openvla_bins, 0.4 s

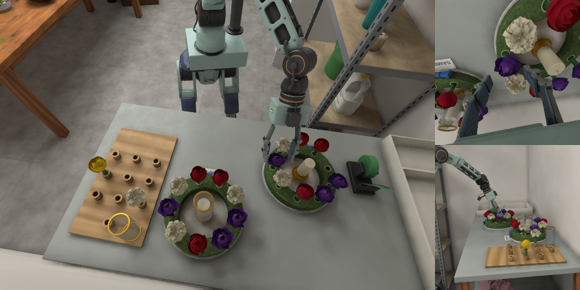R 194 32 677, -3 83 55, 100 -1 6, 69. Base. Camera 716, 4 -53 -85

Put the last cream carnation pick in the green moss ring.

88 124 101 128 128 128 128 128 128 128
